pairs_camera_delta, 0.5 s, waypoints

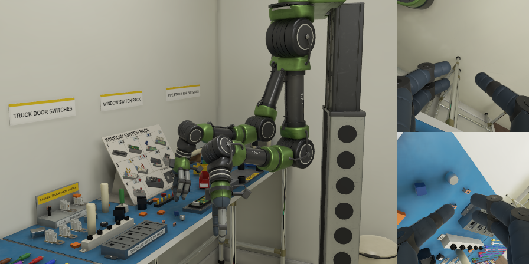R -70 228 1553, -5 90 -43, 42 -37 -83, 20, tips 0 -19 145, 12 18 147, -12 18 146. L 63 285 1216, 1 99 16, 5 16 -99, 29, tips 0 24 145, 12 -23 146, -12 -23 146. Base. Camera 545, -1 -99 -16

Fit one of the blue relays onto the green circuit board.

R: position x=-15 y=+35 z=+36 rotation rx=+17.9 ry=+31.2 rz=+7.7 grip=-1 thumb thumb_x=+0 thumb_y=+0 thumb_z=+0 index index_x=+0 index_y=+0 index_z=+0 middle middle_x=+0 middle_y=+0 middle_z=+0 | L: position x=+0 y=+0 z=+0 thumb thumb_x=+0 thumb_y=+0 thumb_z=+0 index index_x=+0 index_y=+0 index_z=+0 middle middle_x=+0 middle_y=+0 middle_z=+0 | base forward=+0 left=+0 turn_left=+0.0
